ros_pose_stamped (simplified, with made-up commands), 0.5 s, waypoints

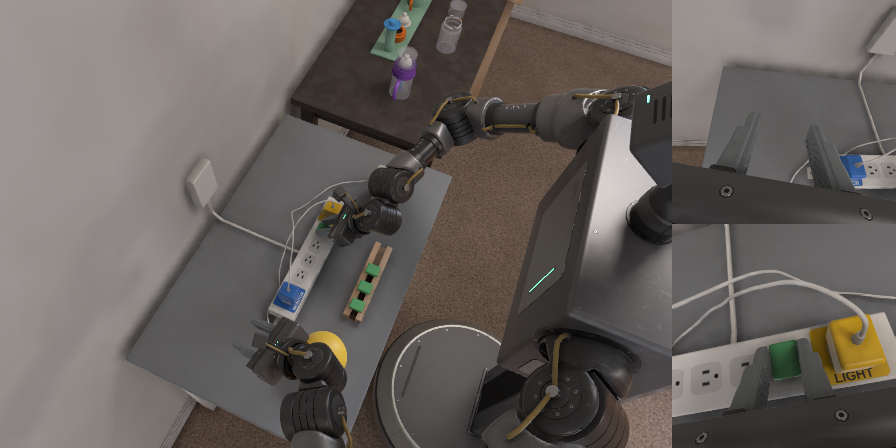R 561 -90 63, 67 0 -74, 0 -100 0, 27. L 562 276 226, 80 -14 -58, -18 -98 0, 45. Base. Camera 330 472 1176, 16 -46 -87, -92 -40 4
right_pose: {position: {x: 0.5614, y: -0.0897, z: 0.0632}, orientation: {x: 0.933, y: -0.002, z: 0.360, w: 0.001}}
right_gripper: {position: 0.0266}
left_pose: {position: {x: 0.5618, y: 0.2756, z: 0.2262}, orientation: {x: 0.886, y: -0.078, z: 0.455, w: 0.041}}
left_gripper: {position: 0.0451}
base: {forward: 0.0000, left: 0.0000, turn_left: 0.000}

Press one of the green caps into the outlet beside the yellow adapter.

right_pose: {position: {x: 0.5614, y: -0.0897, z: 0.0412}, orientation: {x: 0.934, y: -0.004, z: 0.356, w: 0.004}}
right_gripper: {position: 0.0004}
left_pose: {position: {x: 0.5626, y: 0.2755, z: 0.2256}, orientation: {x: 0.886, y: -0.082, z: 0.455, w: 0.043}}
base: {forward: 0.0001, left: 0.0000, turn_left: 0.000}
